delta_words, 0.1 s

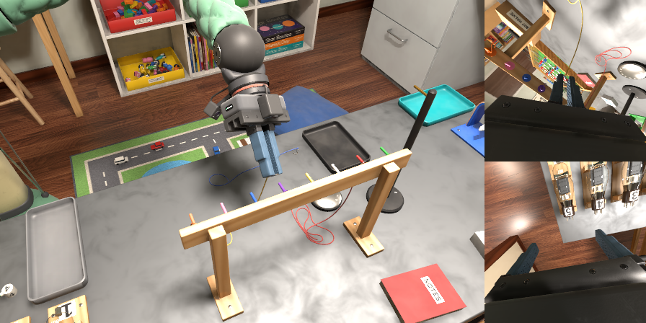R -549 408 -70, 0 100 0, 92 0 39, 110. L 41 441 395, 24 57 -78, 72 44 54, 9. Camera 586, -1 73 68, 100 1 0

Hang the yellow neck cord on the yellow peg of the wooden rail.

R right 0 tipaway 0 L right 14 up 17 away 5 tipnear 7 cw 2 tipright 5 close 1
